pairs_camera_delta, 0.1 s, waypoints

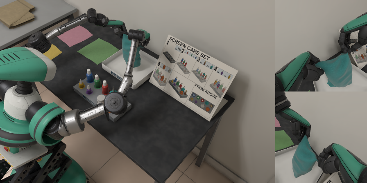R 4 -256 1424, -4 48 87, 30 -83 47, 0, tips 15 45 122, 21 57 125, 4 55 124, -13 53 122, -28 55 109. L -82 -310 1501, 35 74 57, -79 56 -24, 0, tips 16 -47 122, 21 -55 125, 4 -48 124, -13 -47 122, -28 -50 109. Base. Camera 1124, 1 -66 -75

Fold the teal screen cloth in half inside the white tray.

R: position x=+3 y=+1 z=+3 rotation rx=+1.1 ry=+0.9 rz=+1.6 thumb thumb_x=+2 thumb_y=+13 thumb_z=-6 index index_x=-1 index_y=-10 index_z=-4 middle middle_x=+0 middle_y=-2 middle_z=-1 ring ring_x=+0 ring_y=+0 ring_z=+0 little little_x=+0 little_y=+0 little_z=+0 | L: position x=+0 y=-4 z=-2 rotation rx=+2.9 ry=-0.1 rz=+1.2 grip=+1 thumb thumb_x=+2 thumb_y=-14 thumb_z=-7 index index_x=-1 index_y=+11 index_z=-4 middle middle_x=+1 middle_y=+4 middle_z=-2 ring ring_x=+0 ring_y=+0 ring_z=+0 little little_x=+1 little_y=+0 little_z=+0 | base forward=+0 left=+0 turn_left=+0.0
